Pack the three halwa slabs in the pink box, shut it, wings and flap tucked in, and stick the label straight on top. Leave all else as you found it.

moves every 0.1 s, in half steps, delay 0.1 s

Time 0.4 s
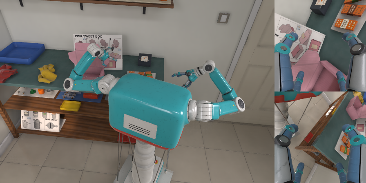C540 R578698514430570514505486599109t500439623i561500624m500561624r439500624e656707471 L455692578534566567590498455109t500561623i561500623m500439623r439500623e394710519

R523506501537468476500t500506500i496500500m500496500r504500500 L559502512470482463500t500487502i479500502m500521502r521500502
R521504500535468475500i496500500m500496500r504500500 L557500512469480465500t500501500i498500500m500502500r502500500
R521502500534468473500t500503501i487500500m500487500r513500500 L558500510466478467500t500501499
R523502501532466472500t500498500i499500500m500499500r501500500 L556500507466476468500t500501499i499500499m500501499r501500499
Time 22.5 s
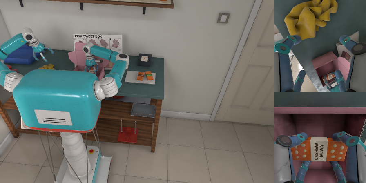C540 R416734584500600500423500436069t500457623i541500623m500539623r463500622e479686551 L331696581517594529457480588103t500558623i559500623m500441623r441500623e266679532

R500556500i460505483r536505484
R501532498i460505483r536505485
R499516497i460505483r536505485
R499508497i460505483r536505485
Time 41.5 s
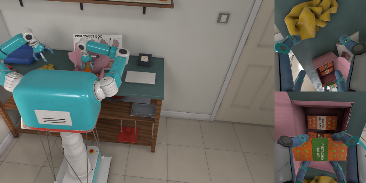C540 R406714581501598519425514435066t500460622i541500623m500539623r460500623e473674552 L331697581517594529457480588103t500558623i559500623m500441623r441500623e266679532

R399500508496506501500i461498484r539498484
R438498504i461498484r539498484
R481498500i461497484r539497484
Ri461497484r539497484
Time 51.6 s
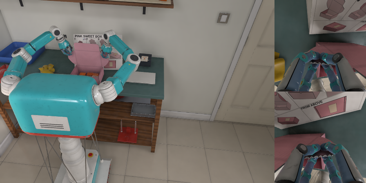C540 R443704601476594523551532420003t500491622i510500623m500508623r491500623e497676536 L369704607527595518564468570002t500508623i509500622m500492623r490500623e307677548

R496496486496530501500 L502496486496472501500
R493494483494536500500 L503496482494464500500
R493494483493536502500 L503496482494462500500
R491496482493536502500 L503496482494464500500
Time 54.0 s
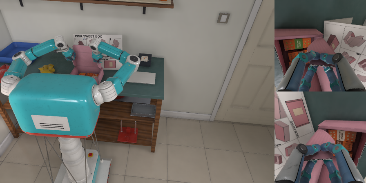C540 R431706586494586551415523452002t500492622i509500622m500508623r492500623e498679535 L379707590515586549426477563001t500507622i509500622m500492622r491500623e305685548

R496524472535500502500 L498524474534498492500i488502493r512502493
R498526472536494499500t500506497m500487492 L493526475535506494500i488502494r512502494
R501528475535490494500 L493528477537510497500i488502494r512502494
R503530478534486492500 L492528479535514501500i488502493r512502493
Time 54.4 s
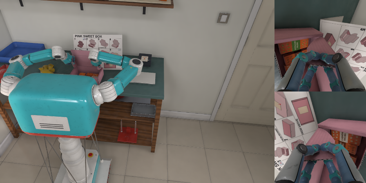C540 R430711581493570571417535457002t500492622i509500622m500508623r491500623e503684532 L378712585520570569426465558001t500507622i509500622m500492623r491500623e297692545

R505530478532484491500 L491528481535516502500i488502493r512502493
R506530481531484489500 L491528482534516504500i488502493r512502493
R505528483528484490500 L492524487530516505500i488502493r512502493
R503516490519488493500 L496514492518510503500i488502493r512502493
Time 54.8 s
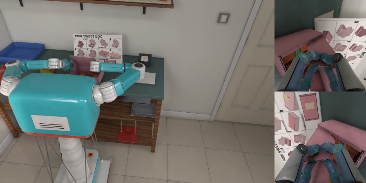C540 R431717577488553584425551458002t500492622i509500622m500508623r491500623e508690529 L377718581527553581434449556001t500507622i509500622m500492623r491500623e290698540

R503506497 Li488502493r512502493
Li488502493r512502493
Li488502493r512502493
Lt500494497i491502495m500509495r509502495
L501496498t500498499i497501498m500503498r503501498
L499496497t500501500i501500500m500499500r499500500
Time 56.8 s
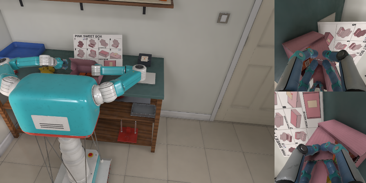C540 R431717576487550586427553458002t500492622i509500622m500508623r491500623e509691528 L365709575531567568437461567018t500515623i515500623m500484623r484500623e278687534

Ri489501494r513501492 L481446519453506496500
Ri489501494r513501492 L501442523451506495500
Ri489502494r513502492 L521444526451506497500
Ri489502494m501485491r513502492 L538448526453506498500
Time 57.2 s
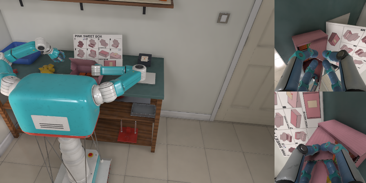C540 R431717576487550586427553458002t500492622i509500622m500508623r491500623e509691528 L364698580535585540439489578018t500515623i515500623m500484623r484500623e282678537

Ri489502494r513502492 L552462527453506498500
Ri489502495r513502492 L563478528455506496500
Ri489502495r513502492 L571500526461504498500
Ri489502495r513502492 L576516526467504498500
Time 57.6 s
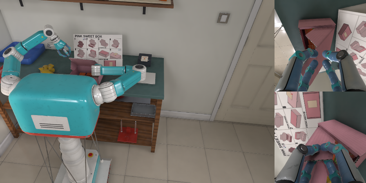C540 R431717576487550586427553458002t500492622i509500622m500508623r491500623e509691528 L377694585538592508442516580018t500515623i515500623m500484623r484500623e301674546

Ri489502495r513502492 L576526524469502499500
Ri489502494r514502492 L575528521473502498500
Ri489502494r514502492 L562530509479502500500
Ri489502494r514502492 L547530496485502500500
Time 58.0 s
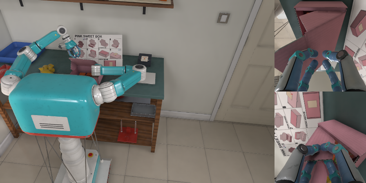C540 R431718576487550586427553458002t500492622i509500622m500508623r491500623e509691528 L392700589539592489444533576018t500515623i515500623m500484623r484500623e320675550

Ri489502494r514502491 L530526484492500500500
Ri489502494r514502491 L515522479
Ri489502494r514502491 L505512483
Ri489502494r513502492
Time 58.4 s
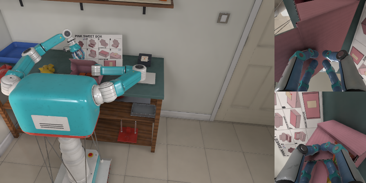C540 R431718576487550585427553457002t500492622i510500623m500508623r492500623e509691528 L396705586539591485444536575018t500515623i513500622m500484623r484500623e323678550

Ri489502494r513502492 Li503500501
Ri489502494r513502492
Rt500503498i491502495m500488493r510502494 Li504500501
Rt500501500i497501499m500496498r503501499
Rt500499500i501500500m500501500r499500500 L499502497
Rt500498500i502500500m500502500r498500500 Li505500501
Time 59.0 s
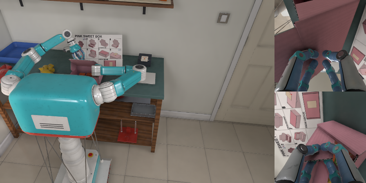C540 R431718576487550585427553457004t500492623i510500623m500509623r491500623e509691528 L397705586539591485444536575018t500515623i514500622m500484623r484500623e322678550

Rt500497500i504500500m500503500r497500500 Li505500502
Rt500496500i505500500m500504500r496500500
Rt500494500i505500500m500505499r495500499 Li506500502
R499498496i502500501m500504500r496500500 Li505500502
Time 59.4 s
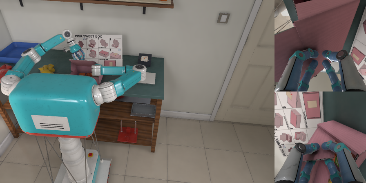C540 R431718576487550586427553457012t500487622i515500623m500513623r487500623e509691528 L397705586539591485444536575018t500515623i515500623m500484623r484500623e322678550

Ri501500500 Li505500502
hold
R500496494t500500501
R505480470
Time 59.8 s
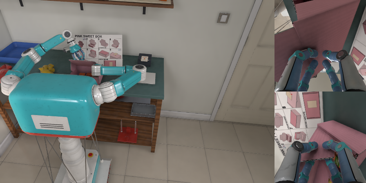C540 R431718576487550585427553457018t500484623i515500623m500515623r484500623e509691528 L396705586539591485444536575018t500515623i516500623m500484623r484500623e322678550

R513460443496502501500
R529442434479504500500 L499498496
R542430440463508497500 L500500494
R533422449455510496500 L499504489
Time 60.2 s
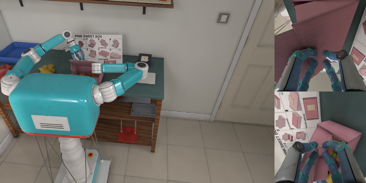C540 R437707564490562578426547453018t500484623i516500623m500516623r484500623e513681526 L396706585539591485444536575018t500515623i516500624m500484623r484500623e322679550

R511418457451510497500 L498510485
R477422472456508499500e458422520 L498520480i503500501
R446432485467506498500e436418530 L497528476
R428448494482504498500e428426530 L496532474
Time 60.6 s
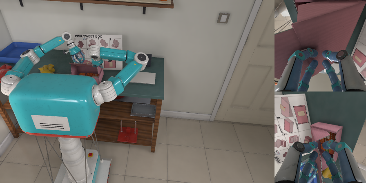C540 R433692557495582557423533445018t500484623i516500623m500516623r484500623e505663529 L396710582539591485444536575018t500515623i516500623m500484623r484500623e319682550

R426460496e428434522 L495532475
R428474496510498501500e431454518 L498530480
R428484494525496501500 L498522487
R428496494533494502500 L501500498
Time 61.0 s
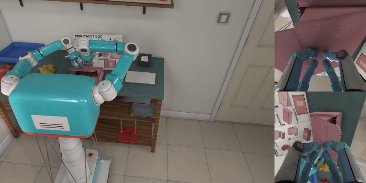C540 R418687557494579561423536447018t500484623i516500623m500516623r484500623e491653533 L395716578539591485444536575018t500515623i515500623m500484623r484500623e315686550

R430500495539494504500 L501474511
R433504494541494502500 L504456520
R437504493539494502500e432484510 L504452526
R460502494525496501500e457484503 L506456529
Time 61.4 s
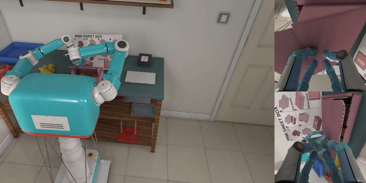C540 R403687557490559580425548455018t500484623i516500623m500516623r484500623e476651537 L396710582539591485444536575018t500515623i518500624m500484623r484500623e319682550

Re485492500 L506460535503500499500i499500500
R501496498 L507466544509506499500i498500499
L509476553516512497500i497500499
L507494552527516494500
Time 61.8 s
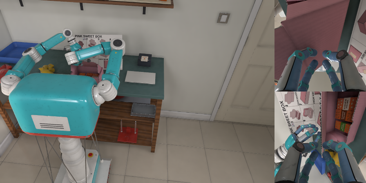C540 R401687557490556582425550457018t500484623i516500623m500516623r484500623e473650537 L397703592539591488448532579018t500515623i517500624m500484623r484500623e326675550

L507512550533520494500
L509526553536522492500
L516534555534522492500
L524544558525516495500
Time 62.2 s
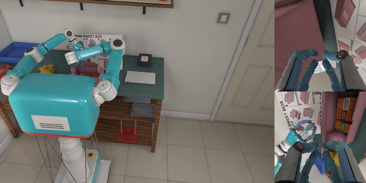C540 R401687557489556582425550457018t500484623i516500623m500516623r484500623e474650537 L399708604544590504463514592018t500515623i516500623m500484623r484500623e328677550

L533552556515510498500
L536558545507504498500
L535562530
L527562508
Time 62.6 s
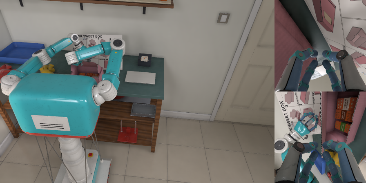C540 R402687557490556582425550457018t500484623i516500623m500516623r484500623e474650537 L406721614545589508468508594018t500515623i516500623m500484623r484500623e345680548

L521558494
L509534492
L504508495
hold
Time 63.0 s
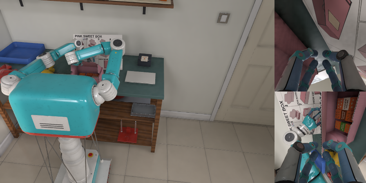C540 R401687557489556582425550457018t500484623i516500623m500516623r484500623e474650537 L409730613545589508468508594018t500515623i516500623m500484623r484500623e346684548

hold
R507502504500494500500t500505500i497500501m500496500r505500500 L489504501500496500500
R515508511500488500500i496500501m500495500 L481512500500492500500
R514514515t500506500i495500500m500495500r505500500 L482514497500492500500
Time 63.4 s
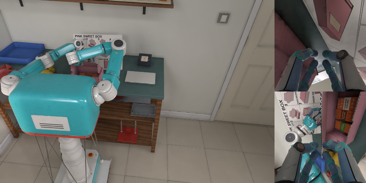C540 R403688558486556582427549453012t500488623i514500624m500513623r487500624e478651536 L407731614545589510465508593018t500515623i516500623m500484623r484500623e343686548

R505516516t500502499i497500499m500498499r502500499 L490512493500494500500
R500514515t500507496i489500494m500490494r511500494
R500512513t500501500i497500500m500498500r503500500 L499500497
R501510509t500505498i493500497m500493497r507500497 L501496498
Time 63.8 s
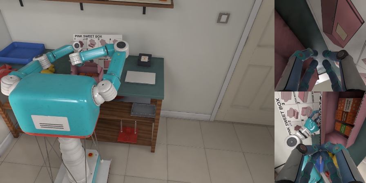C540 R404692561485556581427549453002t500492622i508500622m500508621r492500622e480654537 L406733613545589511462508592018t500515623i516500623m500484623r484500623e339688549

R500508506t500511494i485500491m500485491r515500491
R499508502t500516489i478500484m500478484r522500484
R500512500t500498502i502500502m500502502r498500502
R501518498499498502500t500499500i499500500m500500501r500500501
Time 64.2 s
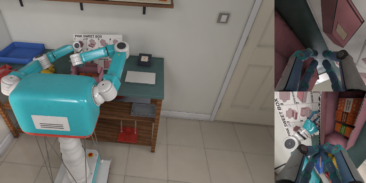C540 R404694562485556582427550453000t500493622i507500622m500506621r493500621e480656538 L406733613545589511462508592018t500515623i516500623m500484623r484500623e339688549

R501520498499496502500t500503498i494500497m500495497r506500497
R503522499499496504500t500498501i501500500m500501500r499500500
R504526499501494504500i501500501m500501501r499500501 Lm500498501
R504530499501492504500t500497502
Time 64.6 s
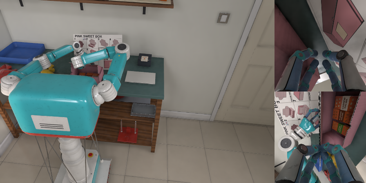C540 R403698561480555581428548450002t500493622i508500622m500509623r491500623e482659538 L406733613545589511462508592015t500515623i516500623m500487622r484500623e339688549

R503526497501494504500 Lm500496502
R503526499501494504500t500497502 Lm500494503
R502528501503492505500t500498502 Lm500493503
R504526501502490507500 Lm500493502
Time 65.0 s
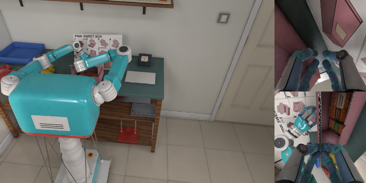C540 R404704560474553581429546446007t500489624i510500624m500510624r490500624e485664539 L406733613545589511462508592014t500515623i516500623m500487623r484500623e339688549

R503526503501490509500 Lm500493502
R504534508501488509500t500501499i499500499m500498499r502500499 Lm500492502
R505540512503486509500t500502499
R506540514506488508500i499500499 Lm500492503
